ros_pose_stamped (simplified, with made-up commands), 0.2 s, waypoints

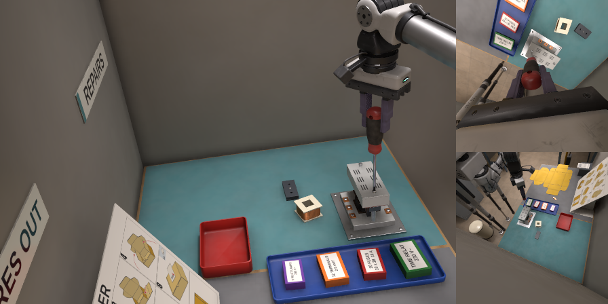R 567 -28 274, 0 0 -100, 65 -76 0, 31. Base. Camera 846 821 785, 2 -85 -53, -99 6 -13
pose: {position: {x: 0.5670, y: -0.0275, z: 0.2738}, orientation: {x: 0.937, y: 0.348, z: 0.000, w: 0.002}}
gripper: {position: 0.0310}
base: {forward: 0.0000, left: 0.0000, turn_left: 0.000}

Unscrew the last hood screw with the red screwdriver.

pose: {position: {x: 0.5682, y: -0.0270, z: 0.2718}, orientation: {x: 0.805, y: 0.593, z: 0.000, w: 0.002}}
gripper: {position: 0.0217}
base: {forward: -0.0001, left: 0.0000, turn_left: 0.000}
